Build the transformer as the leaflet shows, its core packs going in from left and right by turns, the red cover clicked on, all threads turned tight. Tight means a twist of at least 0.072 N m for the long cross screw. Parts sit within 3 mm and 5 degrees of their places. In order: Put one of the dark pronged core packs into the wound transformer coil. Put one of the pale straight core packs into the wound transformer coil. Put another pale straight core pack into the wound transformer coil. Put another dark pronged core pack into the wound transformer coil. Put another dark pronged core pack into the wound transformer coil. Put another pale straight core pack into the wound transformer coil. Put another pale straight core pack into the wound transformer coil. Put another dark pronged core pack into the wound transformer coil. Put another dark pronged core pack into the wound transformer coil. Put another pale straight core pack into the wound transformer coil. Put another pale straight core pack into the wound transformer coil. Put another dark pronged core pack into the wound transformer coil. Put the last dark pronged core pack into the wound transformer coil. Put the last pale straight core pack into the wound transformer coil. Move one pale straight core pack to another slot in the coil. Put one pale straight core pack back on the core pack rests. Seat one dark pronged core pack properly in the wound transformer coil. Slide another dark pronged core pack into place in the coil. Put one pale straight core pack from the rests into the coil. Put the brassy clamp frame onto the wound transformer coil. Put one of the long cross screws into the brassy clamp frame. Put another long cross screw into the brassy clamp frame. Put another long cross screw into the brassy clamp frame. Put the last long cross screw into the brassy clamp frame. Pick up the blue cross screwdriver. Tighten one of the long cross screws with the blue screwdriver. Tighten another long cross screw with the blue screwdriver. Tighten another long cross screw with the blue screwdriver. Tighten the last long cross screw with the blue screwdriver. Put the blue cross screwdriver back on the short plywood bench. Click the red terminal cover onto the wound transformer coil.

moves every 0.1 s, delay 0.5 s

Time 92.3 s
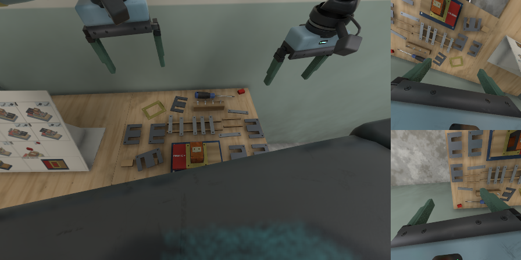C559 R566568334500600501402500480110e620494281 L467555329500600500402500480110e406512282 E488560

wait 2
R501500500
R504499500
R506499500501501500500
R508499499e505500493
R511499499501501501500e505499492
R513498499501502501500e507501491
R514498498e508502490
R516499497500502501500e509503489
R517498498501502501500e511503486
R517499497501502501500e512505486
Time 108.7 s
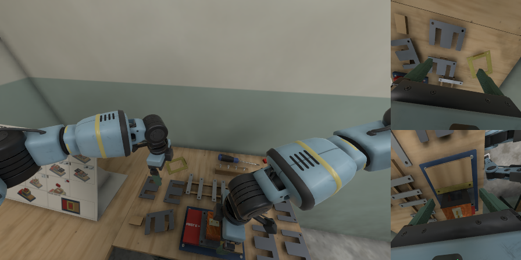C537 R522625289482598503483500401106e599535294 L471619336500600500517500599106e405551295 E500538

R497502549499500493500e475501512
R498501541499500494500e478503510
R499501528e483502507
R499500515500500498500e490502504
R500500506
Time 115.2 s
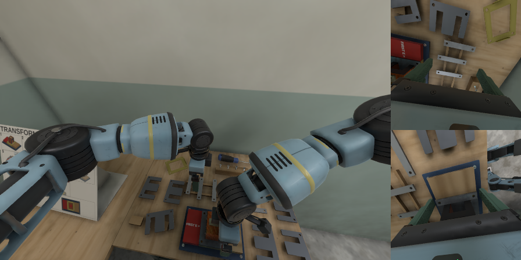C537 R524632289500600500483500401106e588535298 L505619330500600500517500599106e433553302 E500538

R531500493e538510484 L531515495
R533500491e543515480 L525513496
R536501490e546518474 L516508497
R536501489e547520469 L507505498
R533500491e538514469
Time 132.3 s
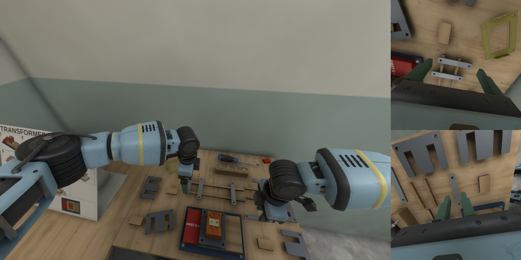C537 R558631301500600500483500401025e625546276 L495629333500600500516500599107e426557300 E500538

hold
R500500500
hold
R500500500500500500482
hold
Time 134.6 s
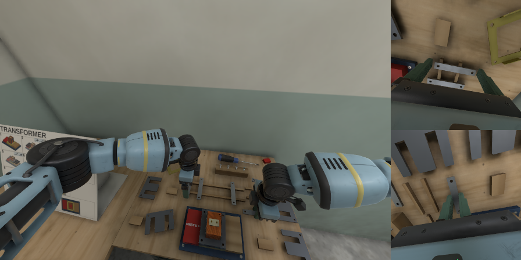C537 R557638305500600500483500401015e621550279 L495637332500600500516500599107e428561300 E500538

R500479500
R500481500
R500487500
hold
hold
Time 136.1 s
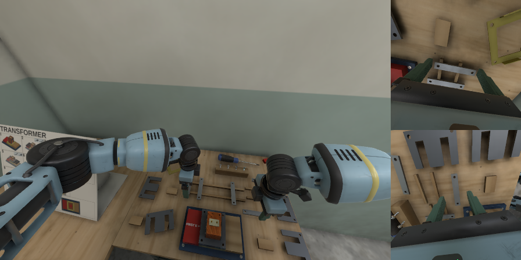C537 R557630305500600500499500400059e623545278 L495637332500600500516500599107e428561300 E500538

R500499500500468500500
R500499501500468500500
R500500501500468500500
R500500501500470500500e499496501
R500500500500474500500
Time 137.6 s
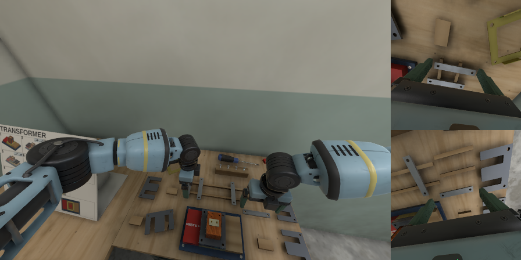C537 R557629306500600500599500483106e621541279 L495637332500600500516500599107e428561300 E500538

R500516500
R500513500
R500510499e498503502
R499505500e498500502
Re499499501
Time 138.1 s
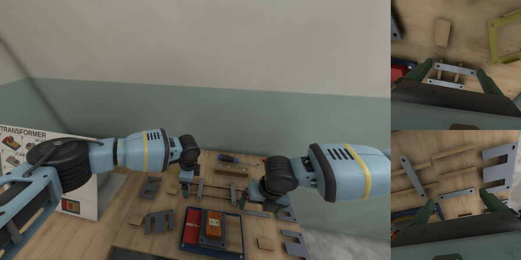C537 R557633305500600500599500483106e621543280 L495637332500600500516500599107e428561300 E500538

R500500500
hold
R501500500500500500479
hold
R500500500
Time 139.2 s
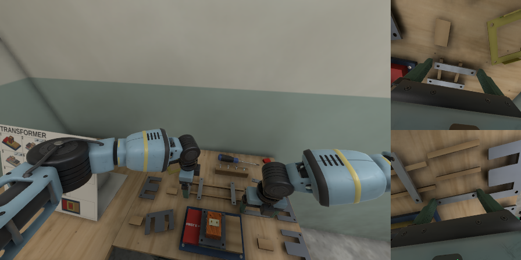C537 R557639305500600500599500484095e620546281 L495637333500600500516500599107e428561300 E500538

R479487490500529500500e490495509
R477493488500534500500e485498512
R476495487500536500500
R476495487500536500500
R476496486500536500500
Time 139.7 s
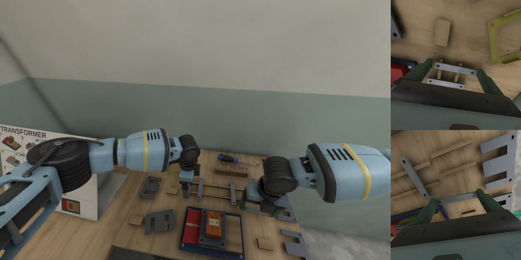C537 R555630304500600500595500470095e620543280 L495637333500600500516500599107e428561300 E500538

R476496487500536500500
R475496487500536500500e481503513
R476495488501535500500e480502512
R478495489501533500500e482504510
R481497490500529500500e484504509
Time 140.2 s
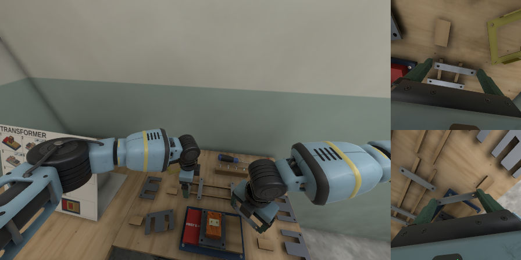C537 R542627297500600500558500419095e613543286 L495637333500600500516500599107e428561300 E500538

R488504493499519500500
R493507496500510501500
R497505499500505501500
hold
hold
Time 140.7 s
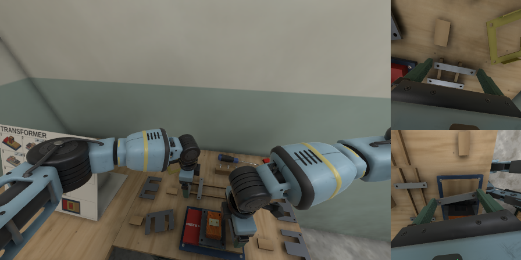C537 R529624291500600501497501400095e603545292 L495637333500600500516500599107e428561300 E500538

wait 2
R497504500
R494507500501500500500
R493506500
R495504501
R497502500
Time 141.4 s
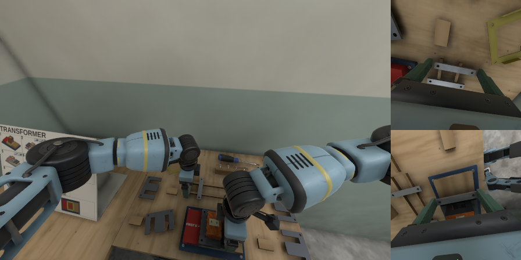C537 R527626289500600500483500402095e600548294 L495637332500600500516500599107e428561300 E500538

hold
hold
R500502500500500499511 L499500500500500500479
hold
hold
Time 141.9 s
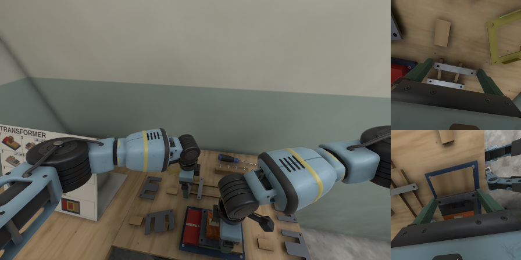C537 R524628289500600500483500401095e597549295 L495637332500600500516500599107e428561300 E500538

hold
R501498501 L501498500
R505491502 L501489498
R512484504 L502480493
R526488508 L504480481
R538497511e537491480 L508484468
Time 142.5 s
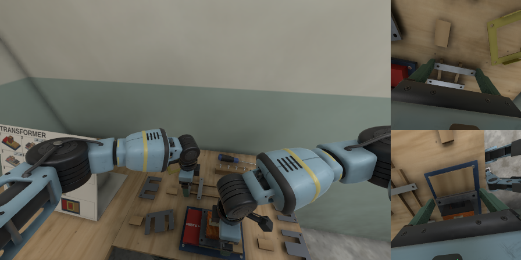C537 R524629289500600500483500401106e596550295 L495637332500600500516500599095e428561300 E500538

R547502513e542493474 L511488459
R551502516e544495469 L512490454
R554503516e543497465 L512492449
R553502516e536499465 L512491450
R553503516e532499465 L510493455
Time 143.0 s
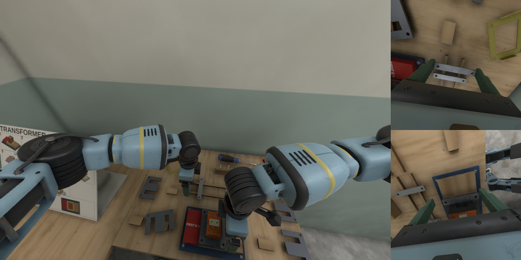C537 R530624291500600500483500401106e603546292 L496630328500600500516500599095e426558300 E500538

R552504516e527499467 L509496463
R549502515e522500470 L506501476
R545502514500501500500e517501474 L503506487
R533502510e511501482 L501506495
R520501507 L500501499500500499500
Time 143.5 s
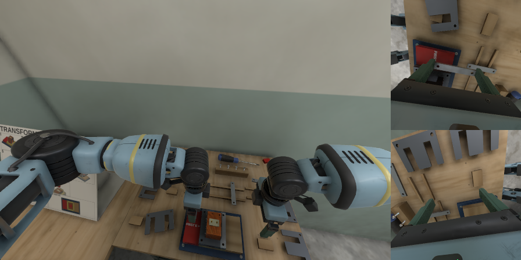C537 R557625300500600500483500401106e625544275 L502625303499600501516499599095e426556301 E500538

R509501503
hold
L500500500
R500500500
hold
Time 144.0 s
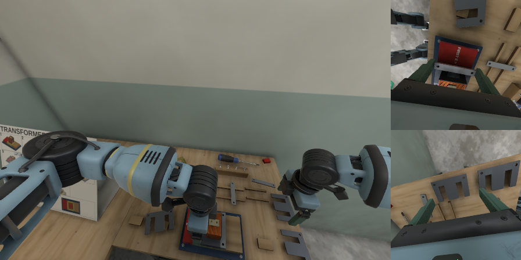C537 R582627307500600500482500402106e636544260 L505625291499600500516500599095e429557301 E500538

hold
R500507502500499500500 L503504500500501500500
R499514504 L506508499
R499517503 L507507499
R499515502 L506504499
R500513500
R500510500 L501502500
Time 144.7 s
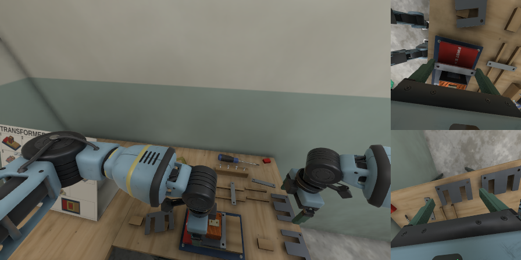C537 R585627308500600500482500402106e637544259 L505625291500600500516500599095e429557301 E500538

R500506500
hold
hold
L500501500
R500500500500500500479 L500501500500500500511
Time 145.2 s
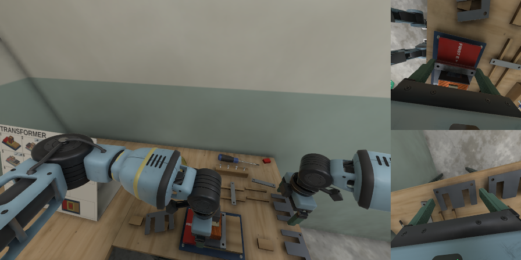C537 R584635309500600500483500401106e636547262 L507628291500600500517500599095e431559301 E500538

hold
hold
hold
R500498500 L500499500
R498489499 L497492502
R493480498 L492485506
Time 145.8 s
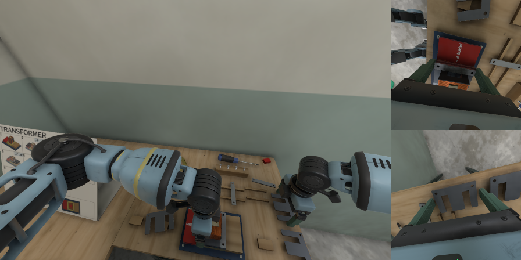C537 R584636309500600500483500401104e635548262 L507628291500600500517500599097e432559301 E500538

R480480492e497490506 L482488512e482488499
R467485486 L472496519e473491497
R457489483 L465501524e466495494
R452492482 L461503527e464497492
R451493480 L459503528e464496490
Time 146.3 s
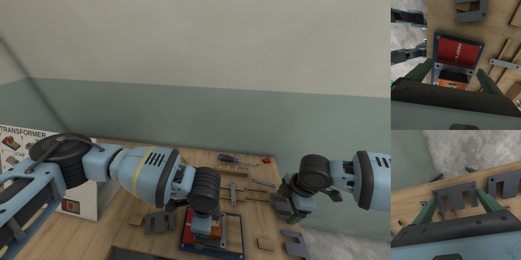C537 R584633309500600501483501401095e635548262 L506626292500600500517500599106e431558301 E500538

R451494479 L459503528
R451493480 L460503528
R451494480 L460504528
R455494482 L459503528
R462496484e466500524 L460502528
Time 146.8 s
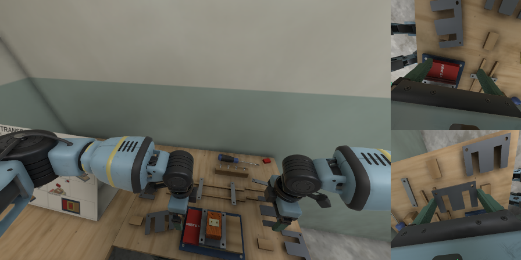C537 R563627301500600500483500401095e630544270 L490625304500600499517501599106e416554298 E500538

R475501489 L463502526
R488506495 L469502522e486496492
R496505498 L478502516
R499502500 L486501510
L493501505
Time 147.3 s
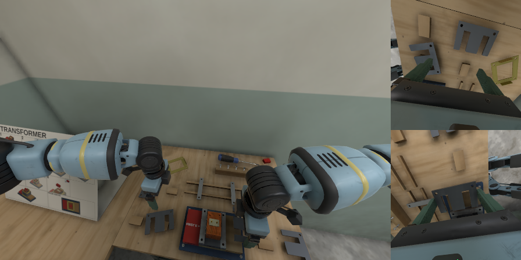C537 R538624290500600500483500401095e613545287 L467626319500600499517500599106e399554292 E500538

hold
L500500500
hold
hold
R500499500
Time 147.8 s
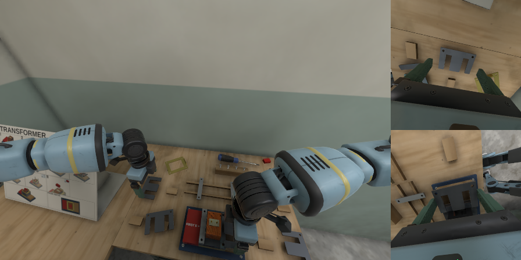C537 R532625288500600500483500401095e605547291 L454627328500600500517500599106e391552288 E500538

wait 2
R496503501 L501507500
R491506502 L501515500
R489506502 L500518500500499500500
R488502502 L500515500
R485500503 L501513500
R482499503 L501510500
R481499503 L500506500
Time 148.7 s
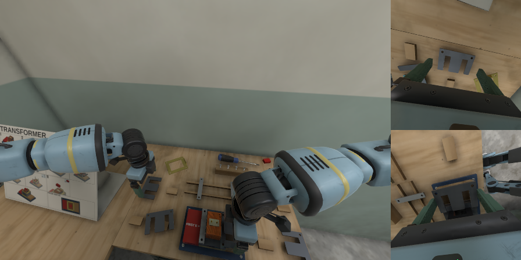C537 R532626288500600500483500401095e604547292 L454628329500600500517500599106e392553288 E500538

R483500503
R487501503501500500500
R491501502
hold
hold
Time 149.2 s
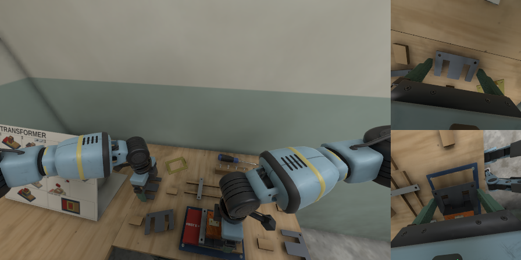C537 R524627289500600500483500401095e597549295 L455636329500600500516500599106e393557288 E500538

hold
R499501501500500500511 L500500500500500500479
hold
hold
hold
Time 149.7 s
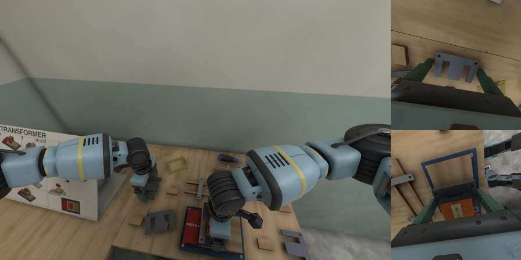C537 R518627290500600500483500401095e591550298 L455637329500600500516500599106e393558288 E500538

R503495499e502492500 L501494499
R507486499e507487498 L503484497
R514484498500501500500 L511478491
R524491498500503500500 L523481482
R531498503500508500500 L533487474e514493509
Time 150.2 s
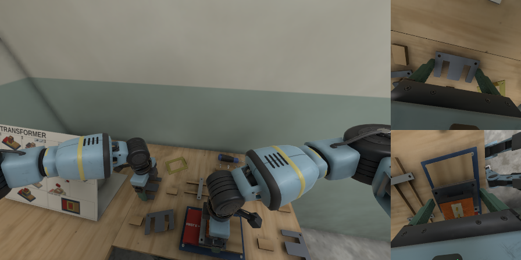C537 R518628291500600500483500401106e591550298 L455637329500600500516500599096e393557288 E500538

R531500512500516500500 L539490470
R531500521500525500500 L542491467
R532500527500531500500 L542493466
R534499531500534499500 L543492466
R534500531500535499500e521497485 L542492466e534499514
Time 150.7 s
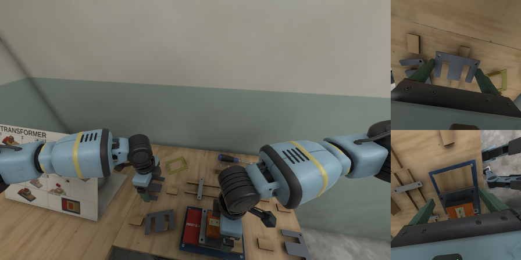C537 R526623290500600500480500402106e597546295 L462629323500600500516500599096e394555289 E500538

R534500532500535500500 L540493467
R534499532501535500500 L535493472
R534499532501535500500 L527497479
R534499532500535499500 L516504487
R534499532500535499500e507498493 L508507493
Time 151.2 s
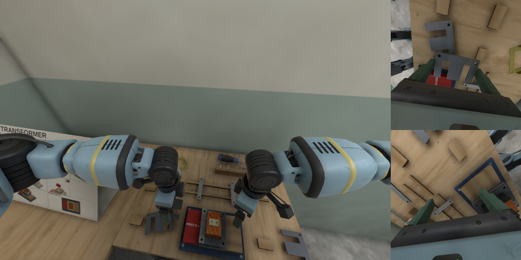C537 R544623304500600500433500426106e613546286 L484624305500600500516500599096e407554296 E500538

R532499531501534500500e505498495
R531503529501532500500e503501497
R527511525500528500500
R518516518500519500500
R508518508500509499500
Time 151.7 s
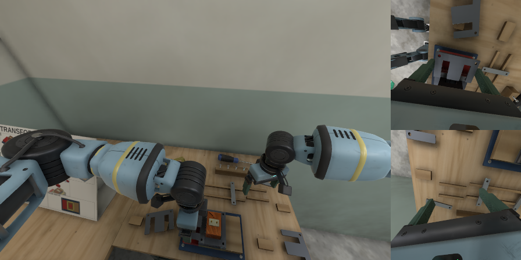C537 R562622321500600499401500485106e622546279 L499624293500600500516500599096e422555300 E500538

R502513502
R500506500501500500500
R500501500
hold
hold
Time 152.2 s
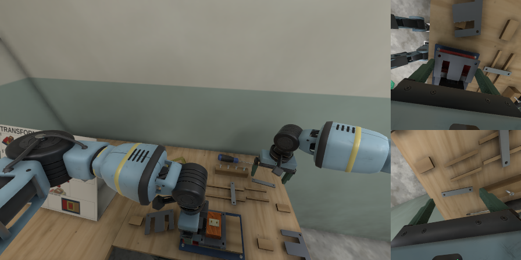C537 R576627334500600499406500533106e623548278 L499624292500600500516500599096e423556300 E500538

hold
R500507501 L504503499
R500514502 L508507499
R500517501 L511506499
R500515501500501500500 L513501498
R500512500 L516499497501500500500
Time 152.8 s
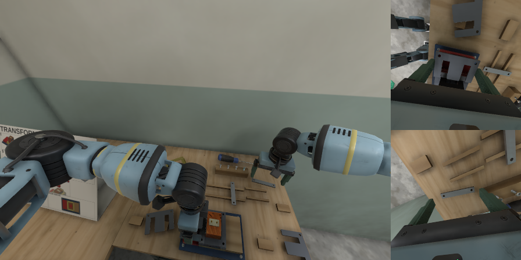C537 R576629334500600500406500534106e623550278 L499624292500600500516500599096e423556300 E500538

R500510499 L519499497
R501506500 L518500497
L516500497
L512501498
L509501499
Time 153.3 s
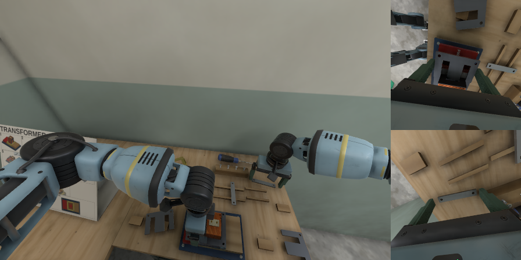C537 R577636335500600500406500534106e621553279 L504626291500600500516500599096e428558300 E500538

hold
hold
L500501500
hold
hold
